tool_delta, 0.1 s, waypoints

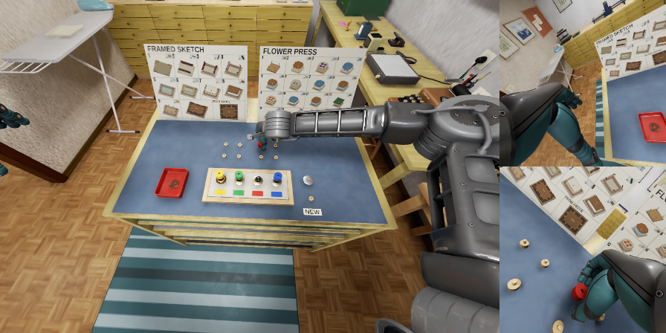R 49 534 451, 0 100 0, -16 0 99, 45, tips 15 14 125, 23 74 126, 6 74 126, -10 40 66. L -412 218 185, 0 100 0, 41 0 -91, 96, tips 15 12 123, 21 -106 124, 4 -106 125, -13 -107 122. Base. Head -24 58. Camera 1430, 0 85 53, 100 0 0

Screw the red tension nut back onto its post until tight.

R500500499500500499491t500504500i500499500m500498500r500500499 L500500500 B500500500 E502500
